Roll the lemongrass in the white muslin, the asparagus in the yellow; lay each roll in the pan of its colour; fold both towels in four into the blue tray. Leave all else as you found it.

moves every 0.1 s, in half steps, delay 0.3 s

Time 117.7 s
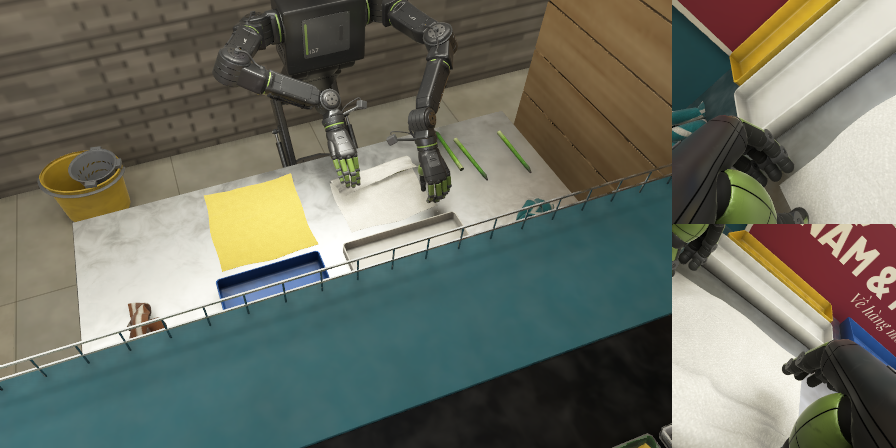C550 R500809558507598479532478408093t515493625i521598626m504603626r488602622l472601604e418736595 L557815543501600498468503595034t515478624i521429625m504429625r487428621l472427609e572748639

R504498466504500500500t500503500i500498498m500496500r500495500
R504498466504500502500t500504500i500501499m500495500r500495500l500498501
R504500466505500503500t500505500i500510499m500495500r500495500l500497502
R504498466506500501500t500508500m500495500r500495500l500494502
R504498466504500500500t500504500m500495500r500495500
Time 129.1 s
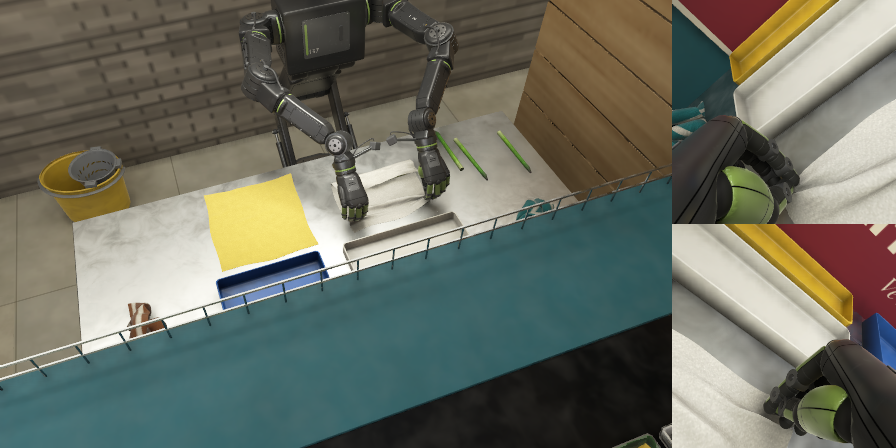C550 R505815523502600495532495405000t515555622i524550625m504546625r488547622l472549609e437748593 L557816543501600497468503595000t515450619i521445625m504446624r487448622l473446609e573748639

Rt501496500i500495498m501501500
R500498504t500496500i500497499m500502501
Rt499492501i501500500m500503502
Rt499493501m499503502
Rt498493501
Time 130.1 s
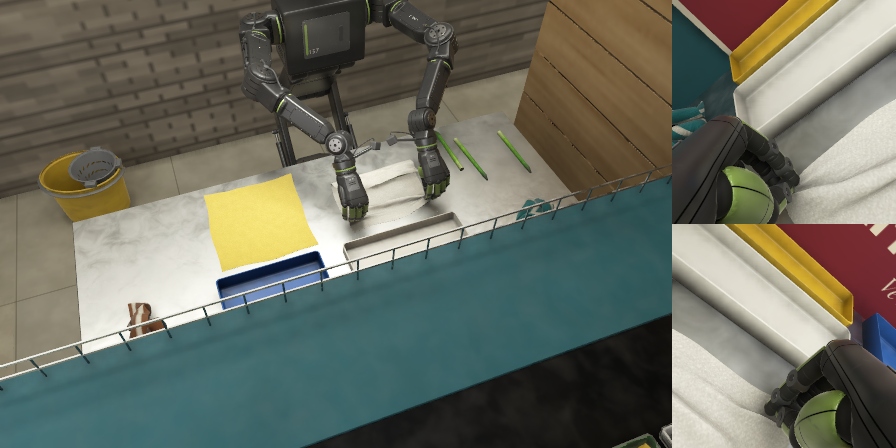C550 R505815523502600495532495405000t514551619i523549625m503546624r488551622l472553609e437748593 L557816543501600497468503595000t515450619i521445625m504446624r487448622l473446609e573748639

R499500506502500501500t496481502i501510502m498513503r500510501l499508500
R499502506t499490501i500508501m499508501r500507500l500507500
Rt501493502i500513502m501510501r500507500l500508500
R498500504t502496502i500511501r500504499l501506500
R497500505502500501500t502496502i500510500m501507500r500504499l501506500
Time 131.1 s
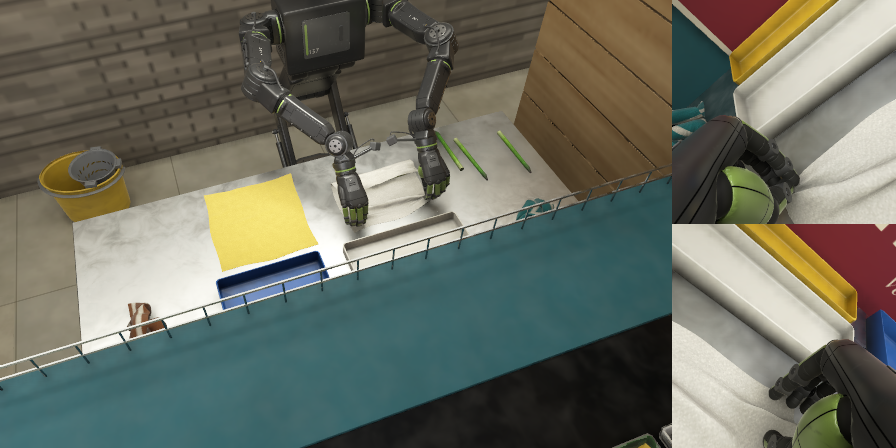C550 R505816524501600497532497405030t513524623i523568629m503569626r487569622l472571609e437748593 L557816543501600497468503595000t515450619i521445625m504446624r487448622l473446609e573748639

Rt501495501i499505499m501505500r500505500l500505500
R500498504
R500498504502500501500
hold
hold
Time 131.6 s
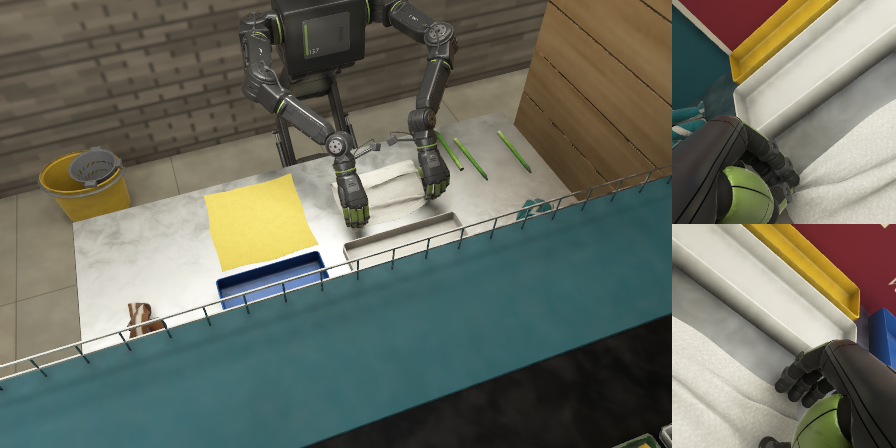C550 R505817525501600498532498405045t515517624i521577625m504577626r487577622l472579609e437748593 L557816543501600497468503595000t515450619i521445625m504446624r487448622l473446609e573748639

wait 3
R497506501
R498512499
hold
hold
R500498504
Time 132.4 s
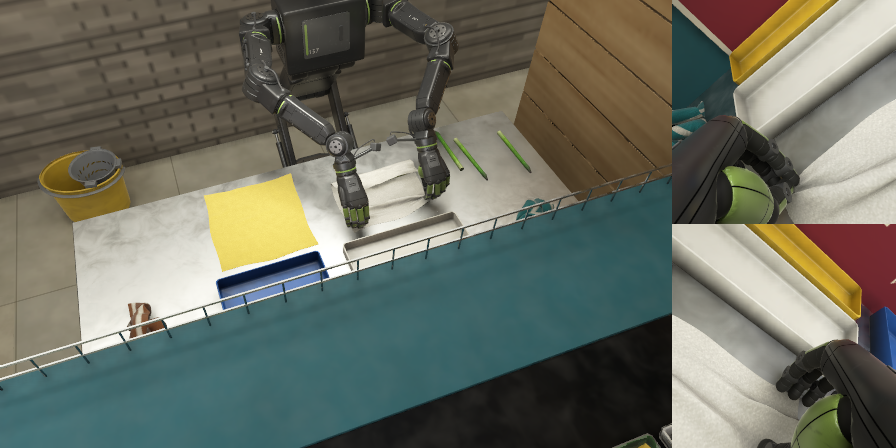C550 R505818525500600499532499405046t515516624i521577625m504578626r487577622l472579609e438750593 L557816543501600497468503595000t515450619i521445625m504446624r487448622l473446609e573748639

hold
hold
R498502504
R499504502
R499506502
R498508504
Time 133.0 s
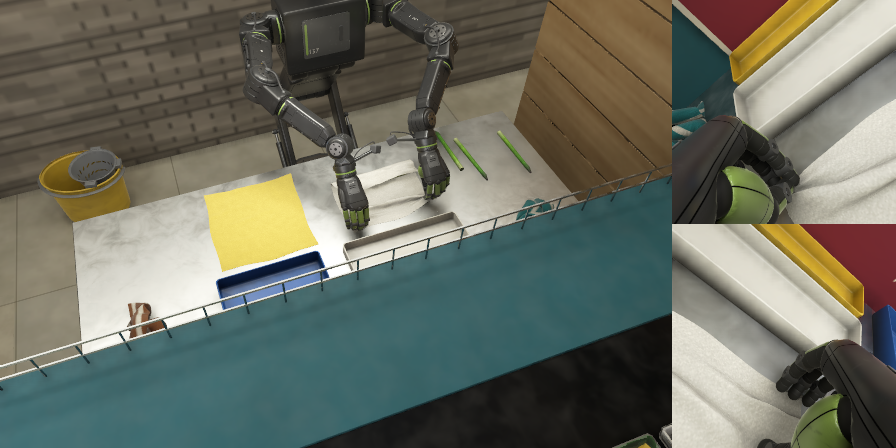C550 R505819525500600499532499405046t515516624i521577625m504578626r487577622l472579609e438750593 L557816543501600497468503595000t515450619i521445625m504446624r487448622l473446609e573748639

R498508504
R498510504
hold
hold
Rt501501500i501501500
hold
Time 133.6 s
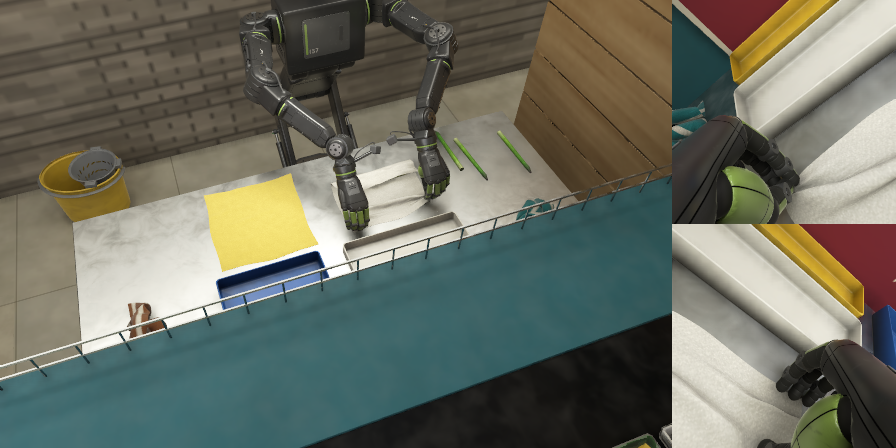C550 R505820524500600499532498405046t515516624i521577625m504577625r487577622l472579609e438750593 L557816543501600497468503595000t515450619i521445625m504446624r487448622l473446609e572748639

hold
Rt501505500i500498500m500499500r500495500l500495500
R498508504t501515498i499493499m500497499
Rt502525495i499488498m500494499
R498508504t502524494i499488498m500493499r500497500l500497500
Rt501515496i500490499m500493500r500495500l500495500
R497506505t500502500i500496500r500494500l500494500
Rt499495503i500500501m500498501r500494500l500494500
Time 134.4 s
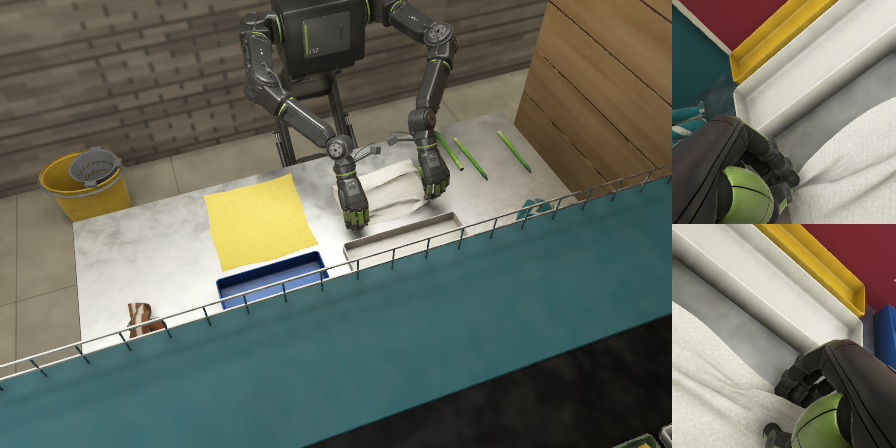C550 R505820524500600499532499405015t517538620i520566623m504571623r487572622l472574609e438751593 L557816543501600497468503595000t515450619i521445625m504446624r487448622l473446609e572748639

R497508505t499493503m500499501r500495500l500495500
Rt499493503i500502502r500496500l500496500
Rt499494502r500497500
R498510504i501503501m500501501r500499500
Rt500494501i501504501r500502500l500502500
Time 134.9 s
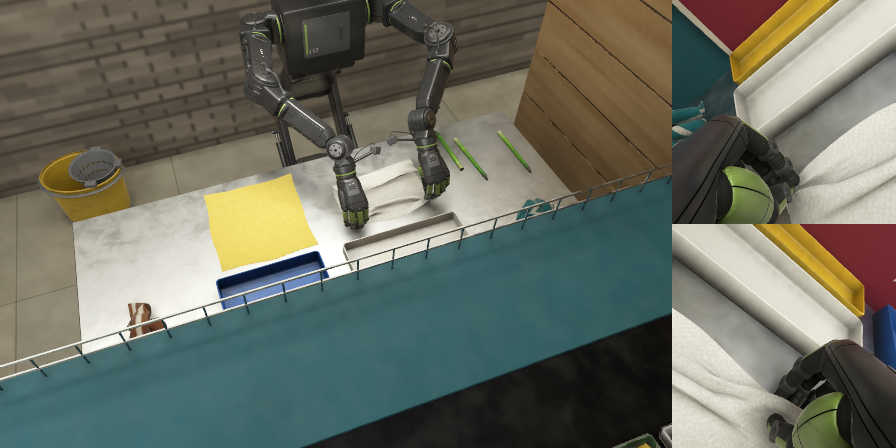C550 R505820524501600498532498405012t516537622i520562624m504565624r487563622l472565609e438750593 L557816543501600497468503595000t515450619i521445625m504446624r487448622l473446609e573748639

Rt500492501i500506501m500503501r500505500l500505500
R497510505t500491502r500506500l500506500
Rt500491502i500506502
Rt499492502i500506502m500503502
R498510504t500500501i500502501m500501501r500495500l501495500
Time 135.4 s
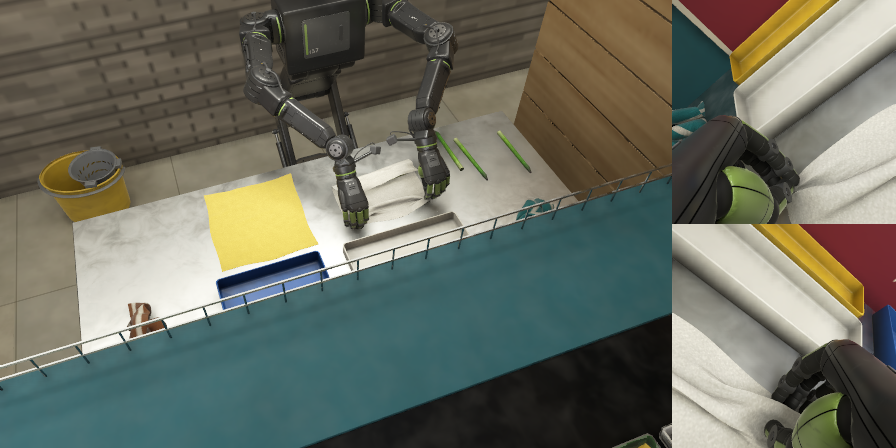C550 R505820524501600498532498405018t515532623i521563624m504566624r487566622l472568609e438751593 L557816543501600497468503595000t515450619i521445625m504446624r487448622l473446609e572748639

Rt500509498i500497499m500498499r500494500
R497510505t501516496i500493498m500496499r500495500l500495500
Rt501513496
Rt502514495i500493498m500496499r500499500l500498500
Rt501512495i500493498m500496499r500498500l500498500
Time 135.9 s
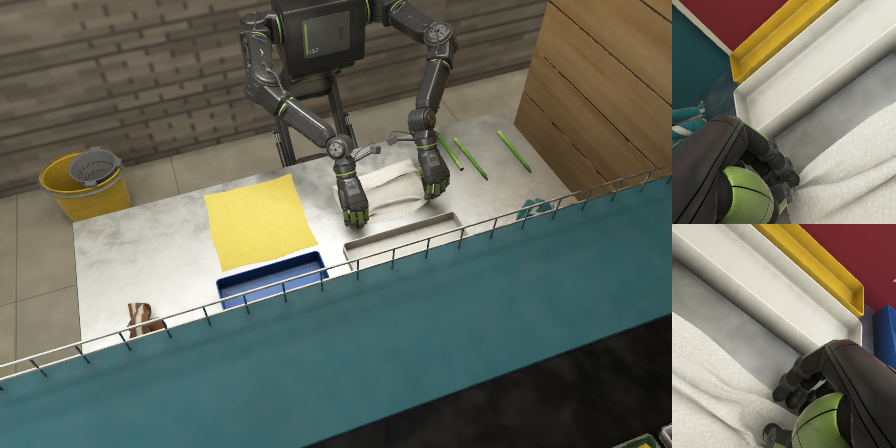C550 R505820524501600499532498405018t515533623i521564625m504566624r487564622l473566609e438751593 L557816543501600497468503595000t515450619i521445625m504446624r487448622l473446609e572748639

Rt501512495i500493498
R498508504t501511495i500492498m500497500r500498500l500498500
Rt501511495m500497500r500498500
Rt501510496r500498500l500498500
Rt501513495i499490497m500497500r500497500l500498500
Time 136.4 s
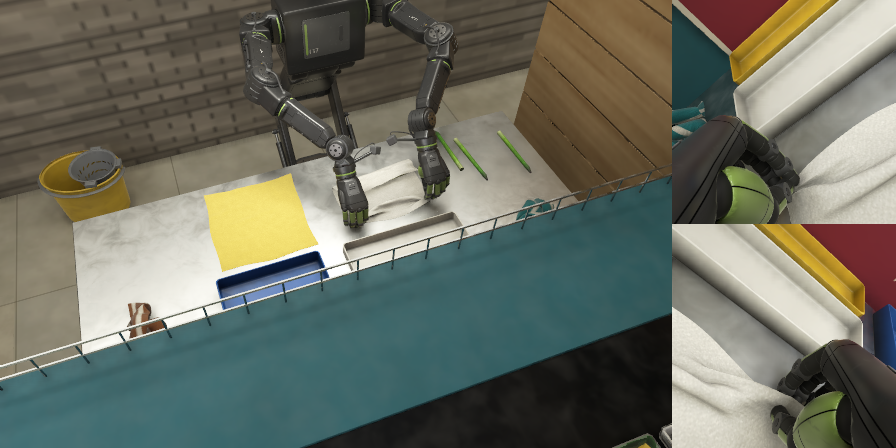C550 R505820524501600498532498405000t517546619i521558623m504560623r487561622l472563609e438750593 L557816543501600497468503595000t515450619i521445625m504446624r487448622l473446609e573748639

Rl500498500
R498510504t501514494i499489497l500498500
Ri500488496m500498499r500498500l500498500
Rt502515493m500497499
Ri500488496l501499500
R498510504r500499500
